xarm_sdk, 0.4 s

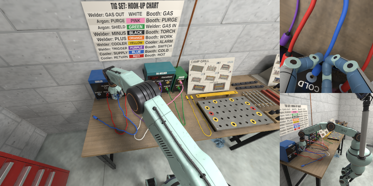R 616 306 71, 9 -1 -100, 4 100 0, 1, tips 0 -14 146, 4 3 147, -5 4 143. Base. Head -8 46. Camera 50 199 685, 69 -10 -72, -14 -99 0
arm.set_servo_cartesian([615.6, 306.1, 70.9, -179.8, 5.1, 177.9])
arm.set_gripper_position(8)
arm.move_thumb(0.0, -14.5, 146.3)
arm.move_index(3.7, 3.2, 147.1)
arm.move_middle(-5.1, 4.2, 142.7)
base.move(0.0, 0.0, 0.0)
head.move(-7.9, 46.0)

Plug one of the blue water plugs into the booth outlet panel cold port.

arm.set_servo_cartesian([603.2, 306.1, 66.2, -179.9, 5.5, 178.0])
arm.set_gripper_position(123)
arm.move_thumb(0.0, 6.6, 134.3)
arm.move_index(-22.3, -12.8, 124.1)
arm.move_middle(11.9, -7.1, 129.6)
base.move(0.4, 0.0, 0.0)
